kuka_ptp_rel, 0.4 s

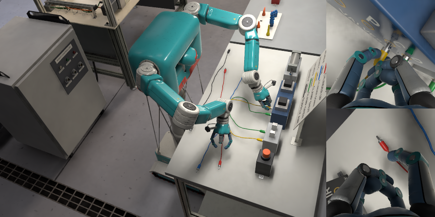R joints 84 50 -106 110 69 -88 -19, 420 -311 100, 12 -54 -84, -16 82 -55, 0, tips 0 16 98, 23 0 123, 0 -16 74, -23 0 123. L joints 85 22 -102 79 56 -55 -88, 559 46 70, 51 -3 -86, 86 -3 51, 0, tips 0 -16 98, 8 0 124, 0 16 74, -13 0 126. Torso joints 557. Base. Camera 754 -1122 1437, -41 52 -75, 88 45 -16

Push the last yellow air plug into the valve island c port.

R: PTP_REL {A1 -0.01, A2 -0.01, A3 0.00, A4 -0.05, A5 0.00, A6 0.02, A7 -0.04}
L: PTP_REL {A1 -0.10, A2 -0.23, A3 0.08, A4 -1.15, A5 0.49, A6 0.46, A7 -0.96}
